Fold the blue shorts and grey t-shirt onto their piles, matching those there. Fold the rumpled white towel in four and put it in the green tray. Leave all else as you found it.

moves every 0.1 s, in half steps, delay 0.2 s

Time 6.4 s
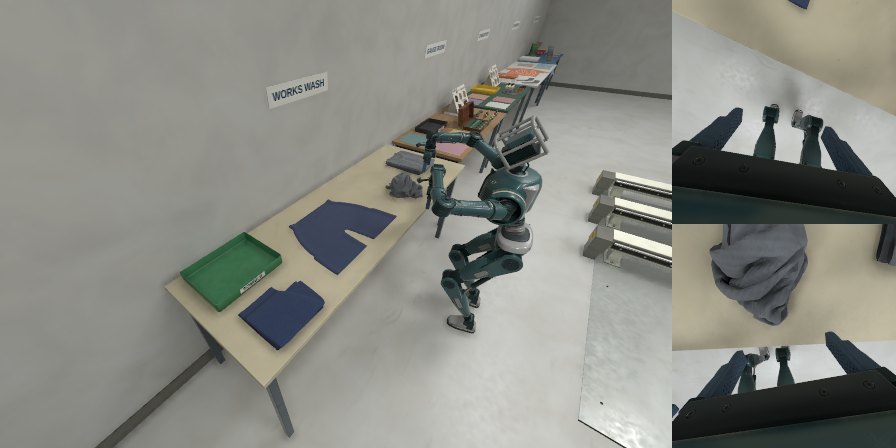C538 R648725681499600500547500588110e722681694 L634735590500600501547500588110e621689517

hold
R500484500 L492482489499498502500
R502458501501502503500 L480452472501494503500
R504440502503504504500 L472432459502490505500
R506436501503504504500 L472428454502490505500
R504436502503504504500 L471428456502490505500
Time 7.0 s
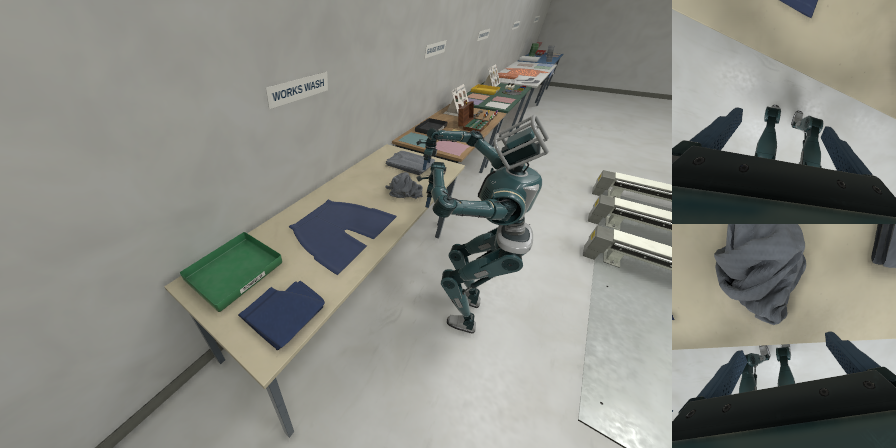C538 R649719681498600500548501588110e722680694 L631729586498600501545500590110e621687514

R503436504503504504500 L471428456500490504500e519458463
R504436502503502504500 L471428456500490504500e522454462
R504436502503502504500 L471428456502490505500e526452462
R502438501503502504500e504462484 L471430456502490505500e527452464
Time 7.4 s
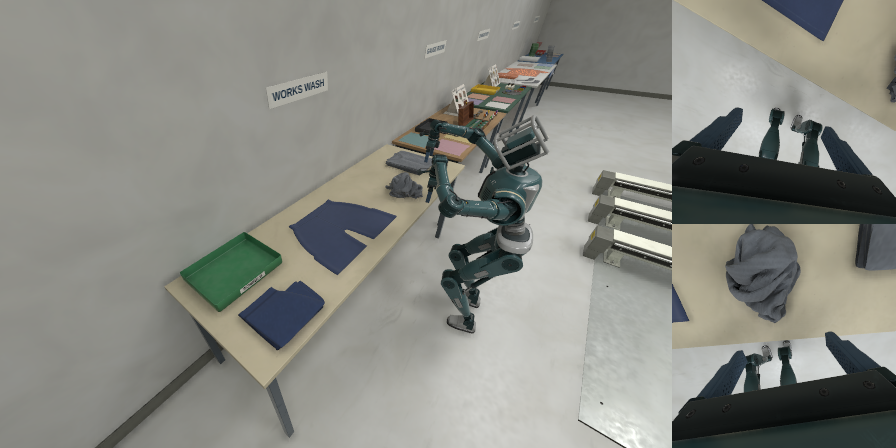C538 R649705681495600502550500587110e722675692 L625714577494600502538501593110e624681505

R504438502503504504500e507454481 L469428455500490504500e532448467
R504438502503504504500e508452479 L471428456500490504500e535448471
R504438502503504504500e506454476 L471428456501490507500e536452473
R503436504503504504500e503460477 L470428458501490507500e539450475
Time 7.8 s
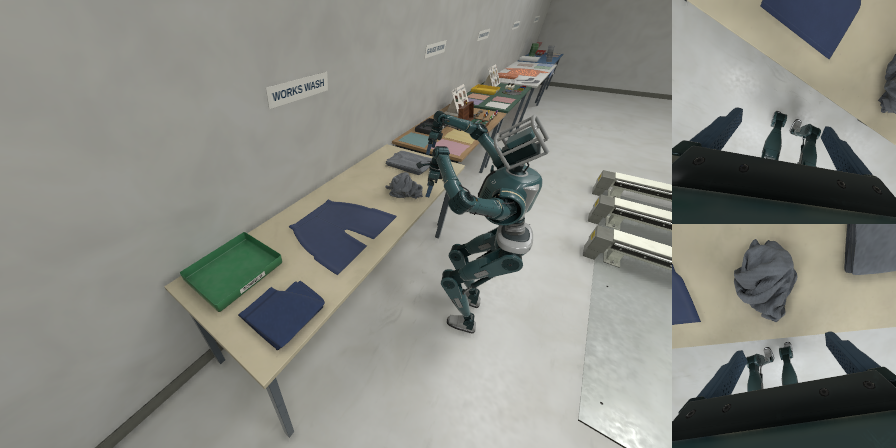C538 R650692682493600504552500585110e723667689 L618698567491600502531501595110e630670497

R503436504503504504500e504460475 L471428456502490505500e542448479
R504438502504502504500e503460472 L471428456502490505500e537458485
R504438502504502504500 L471430456500490504500e533464492
R504436502503504504500e497468471 L471430456499490506500e529466497
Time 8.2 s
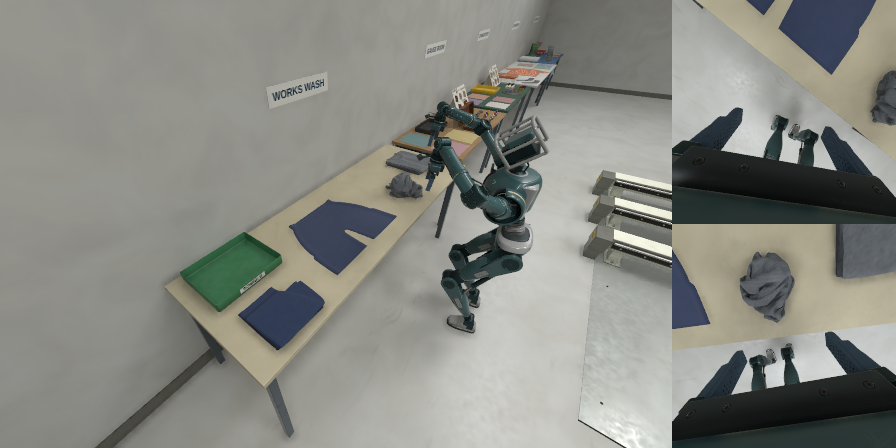C538 R651679682490599506554500584110e724658684 L612683558486599503524501597110e639660492

R504436502503504504500e497462467 L470426458501490507500e522472500
R504436502503504504500e495466466 L471428456501490507500e515478505
R504436502503502504500e489472465 L471430456500490504500e522470509
R503438504503502504500e485474463 L471428456500490504500e536458514
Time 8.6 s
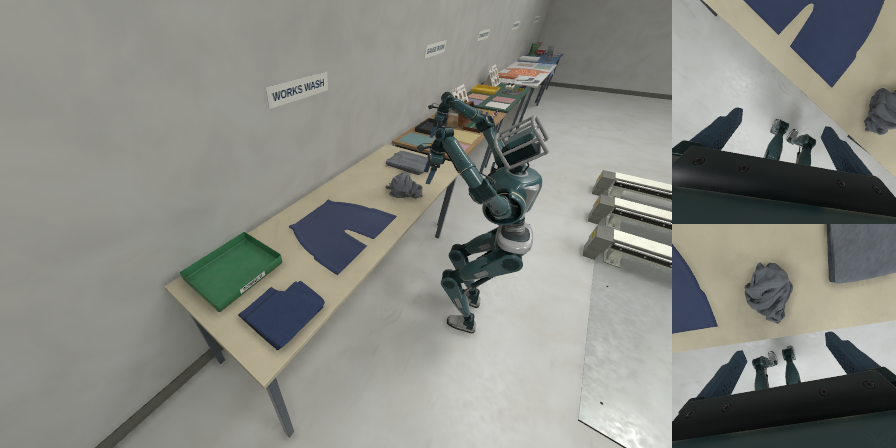C538 R652663682487599509556500583110e723648676 L605666548482598502516501599110e645652491

R504438504503504504500e486468453 L471428456501490507500e542452519
R504442502503504504500e486464444 L473432460501492507500e539456524
R503448499503502504500e486466439 L476442463502492505500e530462529
R502454501503502504500e479472435 L478450469500492504500e526466533
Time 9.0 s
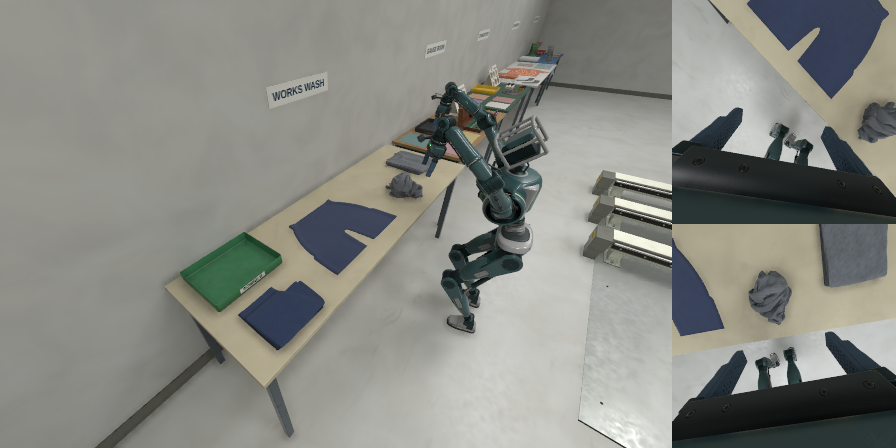C538 R653652683485598510558500582110e721644669 L600653540478598502509500600110e651645494

R501468503e483482453 L486466479e517478524
R502486501e492492480 Le508490511
L498498499
hold
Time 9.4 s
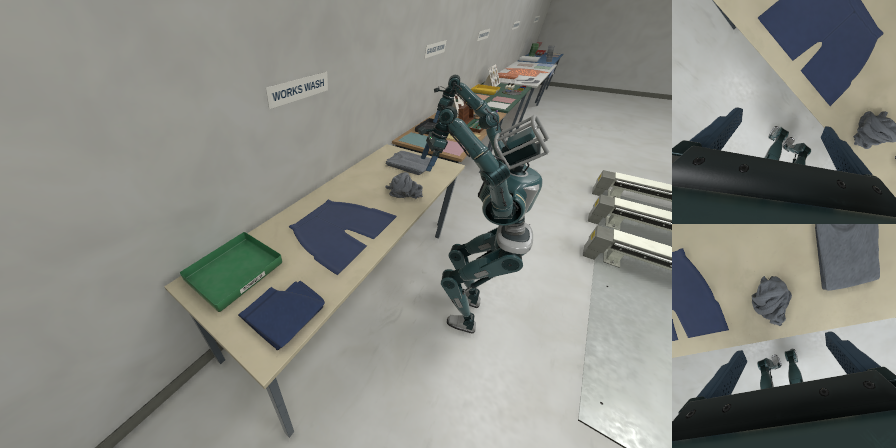C538 R653644683483598512559500581110e717638657 L596644534476597501505500600110e656638500

hold
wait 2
B500501500
B501503499
B501505498
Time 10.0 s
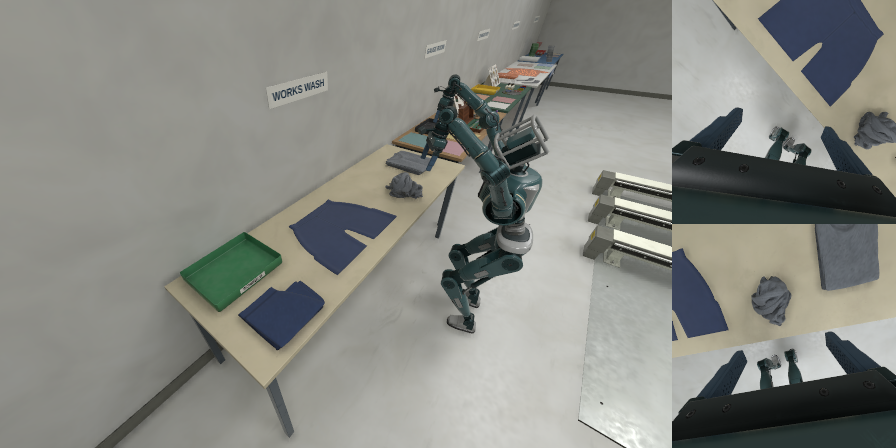C538 R653644683483598512559500581110e717638657 L596644534476597501505500600110e656638500

B501507497
B502509497
B502510496
B502512495
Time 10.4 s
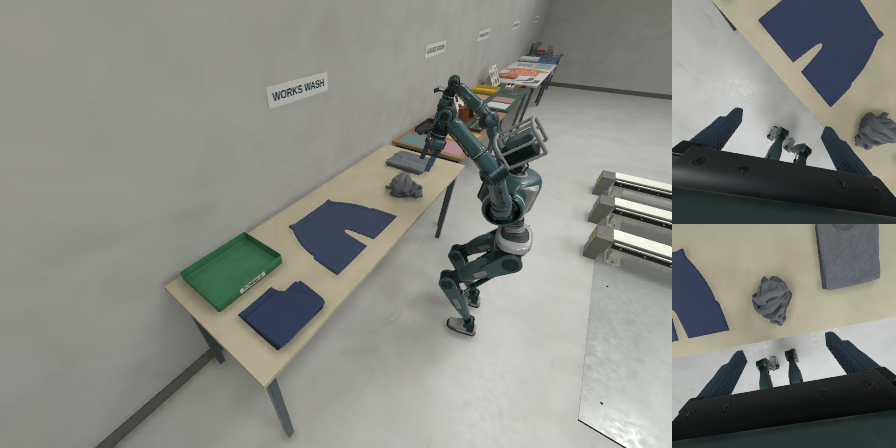C538 R653644682483598512559500581110e716638656 L594644533476597501506500600110e655638499

B503514495
B503515495
B503517494
B504519493
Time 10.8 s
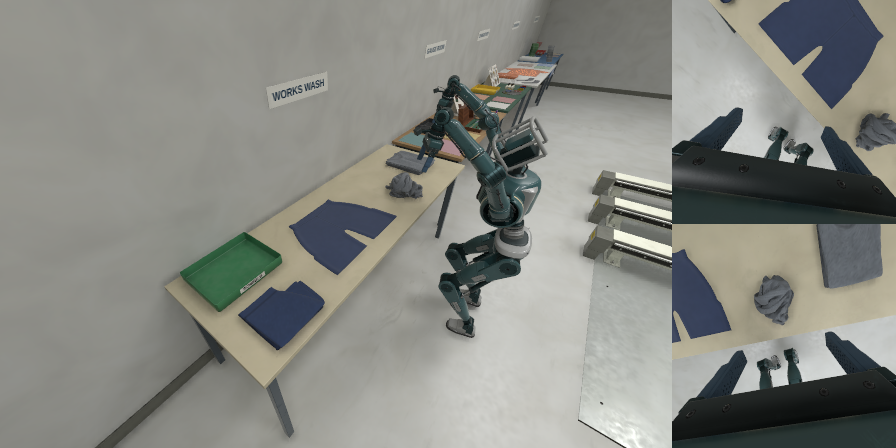C538 R650644678484598512560500580110e713638651 L590644530476597501508500600110e649638495

B505520492
B505521492
R499500502 B504523491
B505525490
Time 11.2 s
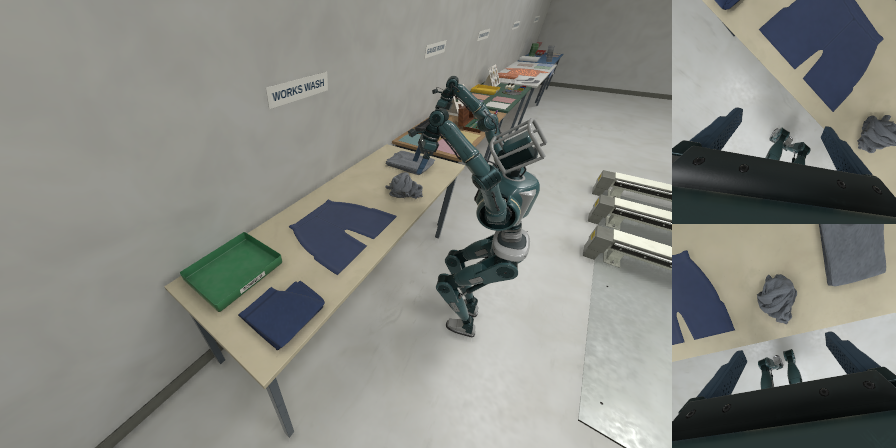C538 R647644674484598512562500578110e710638645 L583644527476597502510500600110e642638491

B505526490
B506528490
B506529489
B506530489
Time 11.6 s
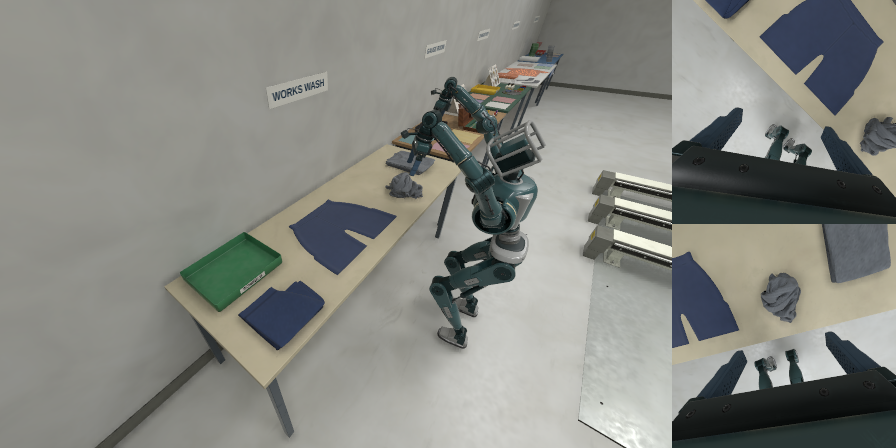C538 R643644668484598513564500576110e704638637 L575644523476597503513500599110e633638485

B506531488
B507533488
B507534487
B507535487
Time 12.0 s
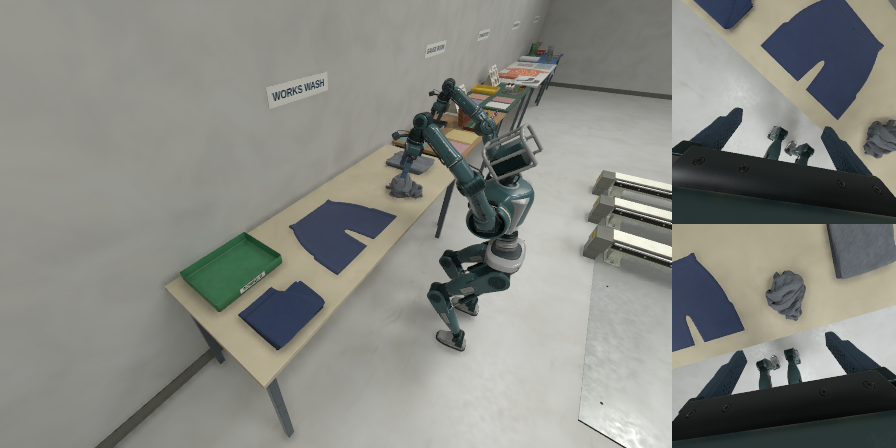C538 R639644661485598513567500574110e700638630 L566644519476597503516500599110e624638480

B508536486
B508537486
B508538486
B508538486
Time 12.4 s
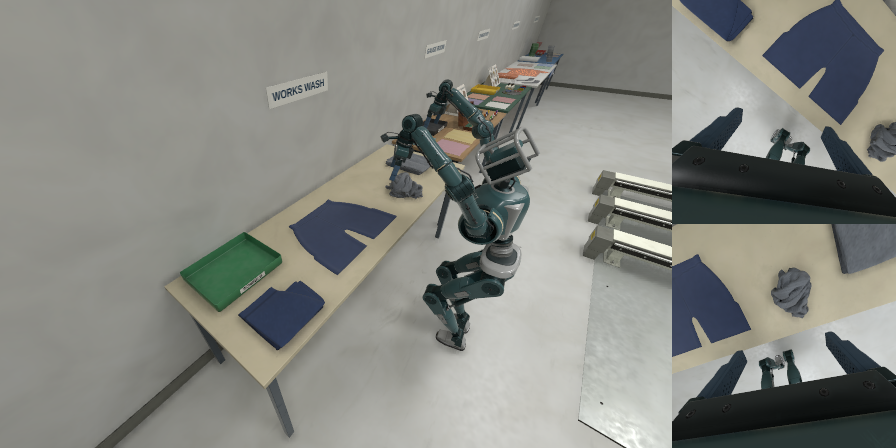C538 R632644652485598514570500571110e690638617 L553644513477597504520500598110e608638471

B508539485
B508539485
B508540485
B509541485
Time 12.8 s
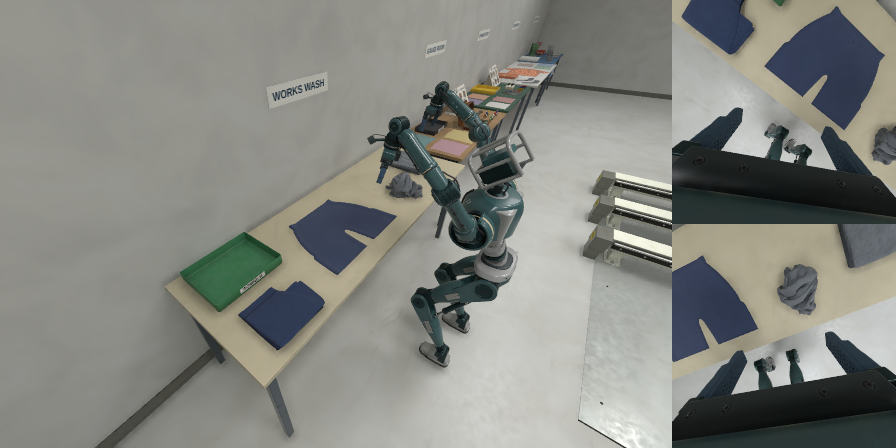C538 R625644645486598515573500569110e684638609 L542644509477597505524500597110e596638465

B509541484
B509541484
B509542484
B509543484
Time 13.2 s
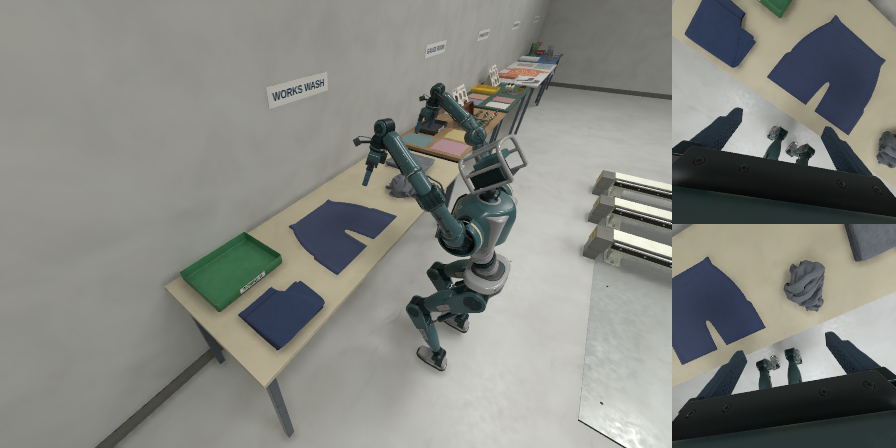C538 R617644636487598515576500565110e674638598 L527644504477597506528500596110e580638458

B509542484
B509542485
B509542485
B508542484
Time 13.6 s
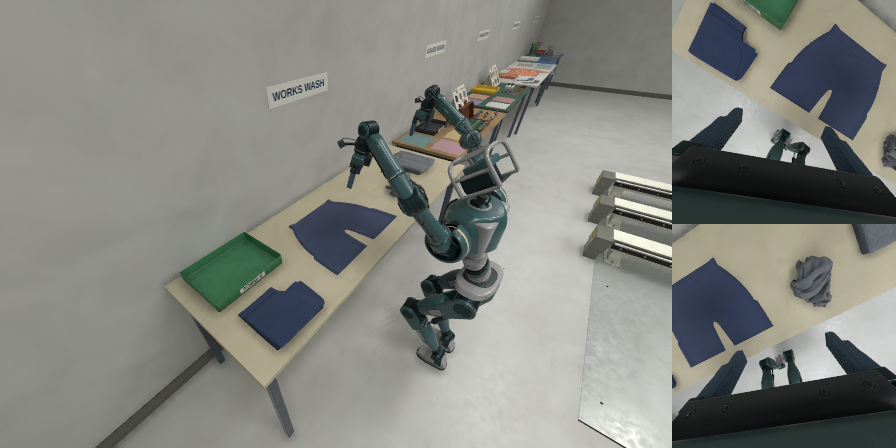C538 R609644628487598516579500562110e664638587 L513644500478597507533500595110e564638452

B508541484
B509541484
B509541485
B509540485
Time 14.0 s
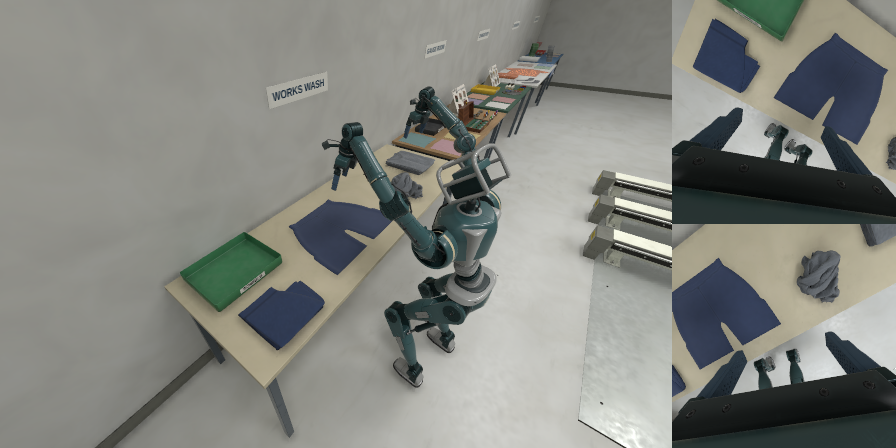C538 R600644620488598516582500558110e653638576 L498644497478597509537500593110e547638446

B508540485
B508540485
B508539485
B508538485
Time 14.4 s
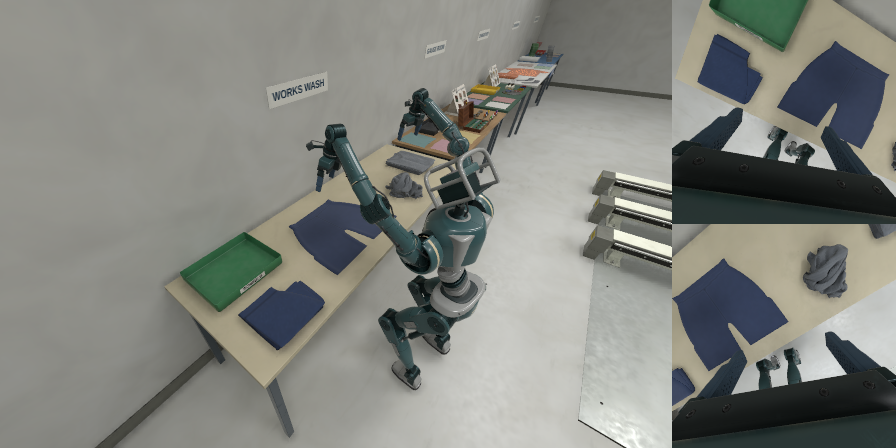C538 R591644613489598517584500554110e642638566 L484644494478597509541500591110e530638441

B508537486
B508536487
B507536487
B507534487
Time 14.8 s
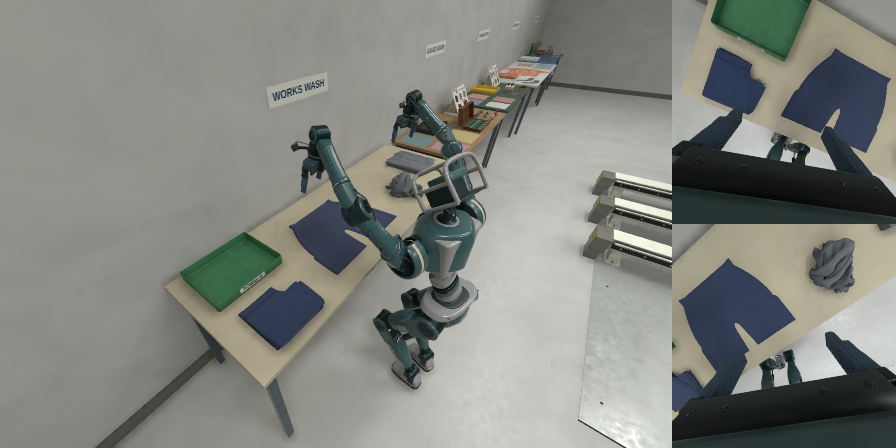C538 R582644606489598517586500551110e631638558 L470644493479597510545500589110e514638438

B507533487
B507532488
B506531488
B506530489
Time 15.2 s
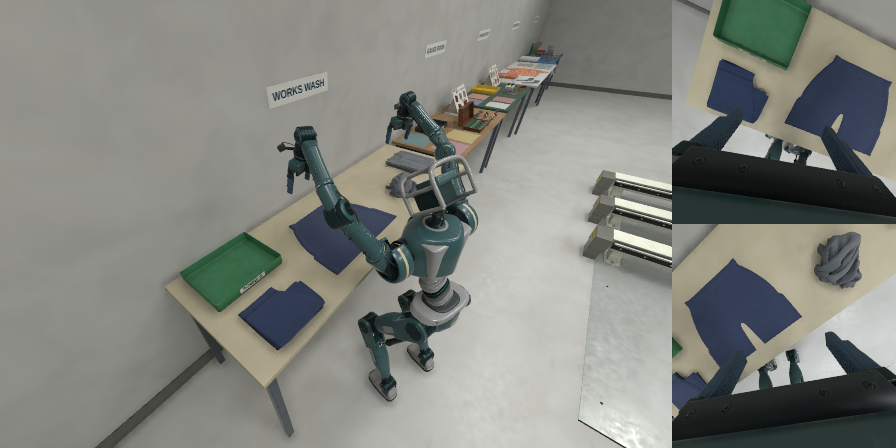C538 R575644601490598518588500547110e621638550 L458644492479597511548500587110e499638435

B506529489
B506528490
B505526490
B505524491
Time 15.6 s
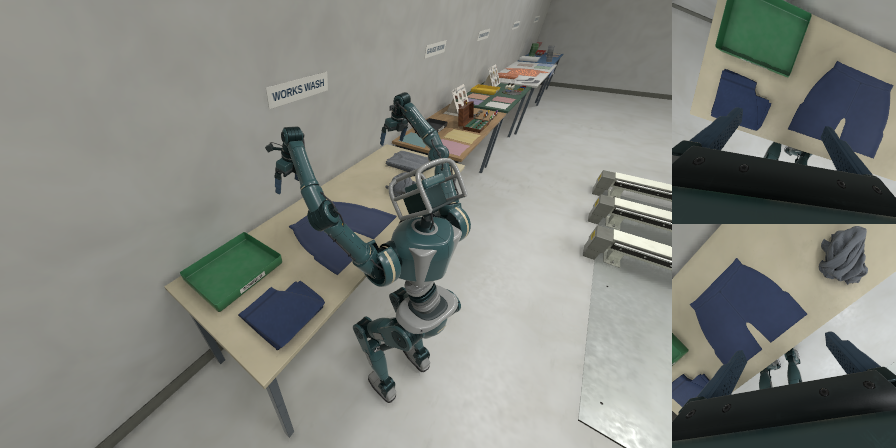C538 R567644596491598518590500544110e612638544 L447644491480597512551500586110e486638433

B505522491
B504521492
B504520493
B504518493
